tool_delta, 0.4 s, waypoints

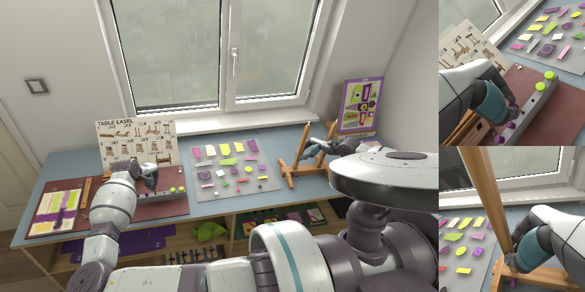R 453 963 1014, -64 76 -4, -8 -1 100, 12, tips 22 41 153, 29 73 154, 6 72 155. L -299 987 818, 3 100 0, -24 0 -97, 1, tips 21 -42 153, 24 -73 155, 9 -55 79. Base. Camera 1112, 1 67 75, 100 -2 0

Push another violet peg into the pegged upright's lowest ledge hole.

R498500503500500500488t508528490i500477491m500496498 L625447459516466526499t501489497i502511497m500500500 B500500500
